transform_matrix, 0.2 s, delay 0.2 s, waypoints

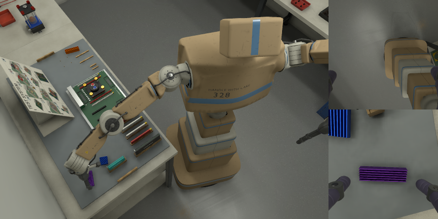R 227 -734 55, 1 0 -100, 100 6 1, 91, tips 0 -54 146, 0 54 147. L 369 254 360, 0 0 -100, 0 -100 0, 126, tips 0 75 146, 0 -74 147. Base. Camera 634 -439 1388, -46 10 -88, 22 97 0
right matrix: -0.057 0.998 0.007 0.227 0.998 0.057 0.005 -0.734 0.004 0.007 -1.000 0.055; gripper: 0.091; thumb: 0.000 -0.054 0.146; index: 0.000 0.054 0.147
left matrix: 1.000 -0.001 -0.001 0.369 -0.001 -1.000 0.001 0.254 -0.001 -0.001 -1.000 0.360; gripper: 0.126; thumb: 0.000 0.075 0.146; index: 0.000 -0.074 0.147
base: 0.000 0.000 0.000

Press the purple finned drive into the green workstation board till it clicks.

right matrix: -0.066 0.998 -0.002 0.227 0.998 0.066 -0.002 -0.733 -0.002 -0.003 -1.000 0.035; gripper: 0.092
left matrix: 1.000 -0.001 -0.001 0.368 -0.001 -1.000 0.000 0.254 -0.001 0.000 -1.000 0.361
